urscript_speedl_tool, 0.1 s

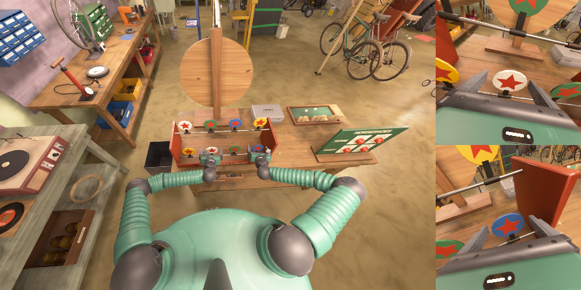R 258 810 507, 11 49 86, 99 0 -12, 105. L -42 811 493, 1 50 87, 100 0 -1, 105. Base. Head -7 57. Camera 1830, 0 84 55, 100 0 0

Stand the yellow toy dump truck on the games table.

speedl(in_tool([-0.031, -0.087, -0.160, 0.30, -0.05, -0.16]), a=5) # right
rq_move(12) # right
speedl(in_tool([-0.028, -0.033, -0.138, -0.08, -0.01, 0.05]), a=5) # left
rq_move(10) # left
set_base([0.000, 0.000, 0.00])
set_head([0.00, 0.00])
